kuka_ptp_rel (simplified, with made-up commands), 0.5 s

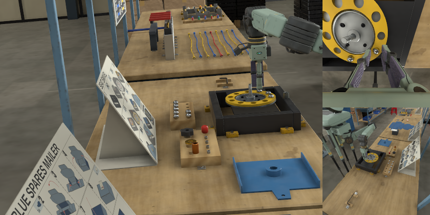R joints -43 109 76 125 66 90 -84, 560 -150 112, 0 0 -100, 0 -100 0, 28. Torso joints 617. Base. Camera 856 1699 614, 4 -96 -29, -100 -1 -9

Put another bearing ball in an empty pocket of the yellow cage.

PTP_REL {A1 2.24, A2 -1.43, A3 3.86, A4 -18.94, A5 3.89, A6 4.66, A7 16.68}
